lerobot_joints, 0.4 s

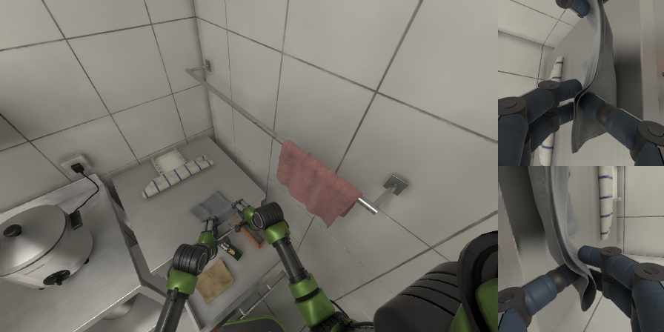R joints -18 -5 110 7 -83 -14, 551 -22 392, 75 49 -45, 39 22 89, 0, tips 0 -6 142, 12 6 145, -12 6 145. L joints -21 -19 120 5 -69 21, 497 75 392, 92 -16 -36, -39 -22 -90, 0, tips 0 7 143, 12 -8 145, -12 -7 146. Torso joints 723. Base. Head -8 48. Camera 110 -11 1140, 66 -9 -74, -14 -99 0
{"right_j1.pos": -17.7, "right_j2.pos": -4.8, "right_j3.pos": 110.1, "right_j4.pos": 7.1, "right_j5.pos": -82.8, "right_j6.pos": -13.9, "right_grip.pos": 0, "right_thumb_x.pos": 0.0, "right_thumb_y.pos": -6.3, "right_thumb_z.pos": 142.3, "right_index_x.pos": 11.5, "right_index_y.pos": 6.0, "right_index_z.pos": 144.8, "right_middle_x.pos": -11.5, "right_middle_y.pos": 6.4, "right_middle_z.pos": 144.9, "left_j1.pos": -21.5, "left_j2.pos": -19.3, "left_j3.pos": 119.6, "left_j4.pos": 5.1, "left_j5.pos": -68.7, "left_j6.pos": 20.8, "left_grip.pos": 0, "left_thumb_x.pos": 0.0, "left_thumb_y.pos": 7.2, "left_thumb_z.pos": 143.2, "left_index_x.pos": 11.5, "left_index_y.pos": -7.9, "left_index_z.pos": 145.4, "left_middle_x.pos": -11.5, "left_middle_y.pos": -7.0, "left_middle_z.pos": 145.6, "t1.pos": 722.9, "forward.pos": 0.0, "left.pos": 0.0, "turn_left.pos": 0.0, "pan.pos": -8.0, "tilt.pos": 48.0}

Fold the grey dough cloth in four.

{"right_j1.pos": -18.1, "right_j2.pos": 0.5, "right_j3.pos": 116.6, "right_j4.pos": 5.9, "right_j5.pos": -102.0, "right_j6.pos": -11.8, "right_grip.pos": 0, "right_thumb_x.pos": 0.0, "right_thumb_y.pos": 2.7, "right_thumb_z.pos": 138.2, "right_index_x.pos": 11.5, "right_index_y.pos": -1.7, "right_index_z.pos": 141.6, "right_middle_x.pos": -11.5, "right_middle_y.pos": -1.6, "right_middle_z.pos": 141.6, "left_j1.pos": -19.1, "left_j2.pos": -16.2, "left_j3.pos": 128.0, "left_j4.pos": 10.9, "left_j5.pos": -84.6, "left_j6.pos": 22.4, "left_grip.pos": 0, "left_thumb_x.pos": 0.0, "left_thumb_y.pos": 4.4, "left_thumb_z.pos": 142.1, "left_index_x.pos": 11.5, "left_index_y.pos": -5.3, "left_index_z.pos": 144.4, "left_middle_x.pos": -11.5, "left_middle_y.pos": -4.3, "left_middle_z.pos": 144.6, "t1.pos": 722.9, "forward.pos": 0.0, "left.pos": 0.0, "turn_left.pos": 0.0, "pan.pos": -8.1, "tilt.pos": 48.0}
